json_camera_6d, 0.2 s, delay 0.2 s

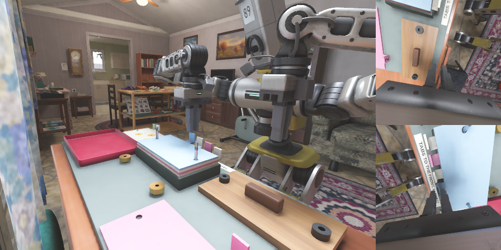R 15 8 589, -2 97 24, -79 13 -60, 12. L 193 19 404, -2 97 24, 79 -13 60, 12. Base. Camera 255, 2 -97 -24
{"right": {"position": [0.015, 0.008, 0.589], "rotation": [0.612, 0.205, -0.763, -0.790, 0.132, -0.598], "gripper": 0.012}, "left": {"position": [0.193, 0.019, 0.404], "rotation": [-0.610, -0.206, 0.765, 0.792, -0.133, 0.595], "gripper": 0.012}, "base": [0.000, 0.000, 0.000]}

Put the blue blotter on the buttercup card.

{"right": {"position": [0.014, 0.033, 0.596], "rotation": [0.612, 0.205, -0.764, -0.791, 0.131, -0.598], "gripper": 0.012}, "left": {"position": [0.193, 0.019, 0.404], "rotation": [-0.610, -0.206, 0.765, 0.792, -0.134, 0.595], "gripper": 0.012}, "base": [0.000, 0.000, 0.000]}
